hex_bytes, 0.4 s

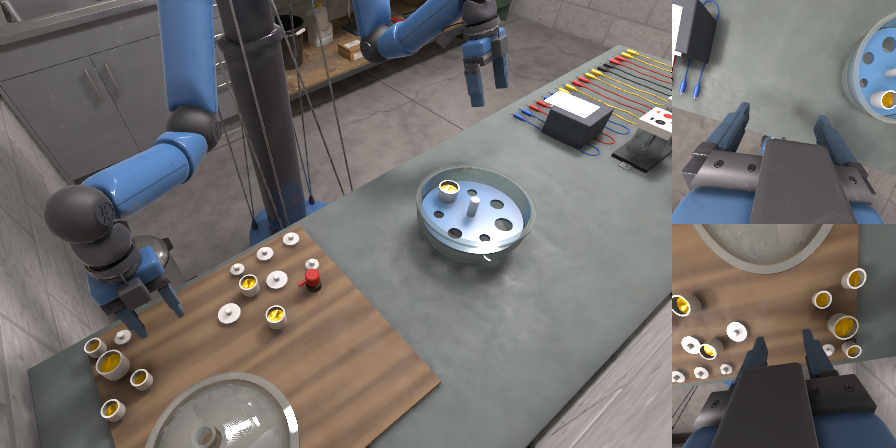R -320 565 307, 10 99 -13, -82 1 -57, 52. L 330 480 815, 28 92 -27, -71 0 -71, 94. Base. Camera 663, -4 75 66, 100 5 0

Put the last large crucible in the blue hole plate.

797BD78627DE7F886F731800800800800800800000800800800
